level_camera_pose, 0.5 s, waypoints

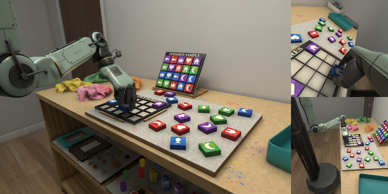R -92 275 713, 0 99 13, 71 10 -69, 25, tips 20 26 148, 19 86 150, 8 53 80, -13 50 72. Base. Camera 348, -2 33 94, 100 5 0
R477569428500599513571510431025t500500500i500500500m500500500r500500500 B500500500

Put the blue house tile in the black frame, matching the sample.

R477572429498599512573509432010t500504499i501496499r500499501
